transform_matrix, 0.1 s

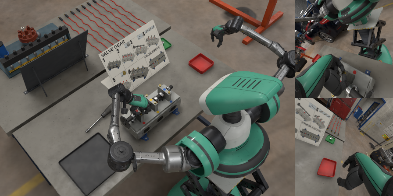R 472 -400 252, -1 0 -100, 97 -26 -1, 22, tips 15 21 124, 16 72 125, 6 44 74, -10 40 66, -21 39 60. L 424 187 155, -1 1 -100, 49 87 0, 0, tips 17 -34 106, 19 -56 108, 6 -44 69, -10 -40 61, -21 -40 56. Base. Camera -257 697 1404, 47 -38 -80, -65 -76 -2
right matrix: 0.256 0.967 -0.007 0.472 0.967 -0.256 0.000 -0.400 -0.001 -0.006 -1.000 0.252; gripper: 0.022; thumb: 0.015 0.021 0.124; index: 0.016 0.072 0.125; middle: 0.006 0.044 0.074; ring: -0.010 0.040 0.066; little: -0.021 0.039 0.060
left matrix: -0.869 0.494 -0.008 0.424 0.494 0.869 0.007 0.187 0.010 0.003 -1.000 0.155; gripper: 0.000; thumb: 0.017 -0.034 0.106; index: 0.019 -0.056 0.108; middle: 0.006 -0.044 0.069; ring: -0.010 -0.040 0.061; little: -0.021 -0.040 0.056
base: 0.000 0.000 0.000

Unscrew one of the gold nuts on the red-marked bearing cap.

right matrix: 0.256 0.967 -0.006 0.472 0.967 -0.256 -0.001 -0.400 -0.002 -0.006 -1.000 0.251; index: 0.016 0.073 0.125
left matrix: -1.000 0.019 -0.009 0.424 0.019 1.000 0.001 0.189 0.009 0.001 -1.000 0.155; thumb: 0.018 -0.039 0.104; index: 0.019 -0.051 0.106; middle: 0.007 -0.044 0.066; ring: -0.010 -0.041 0.059; little: -0.021 -0.041 0.054
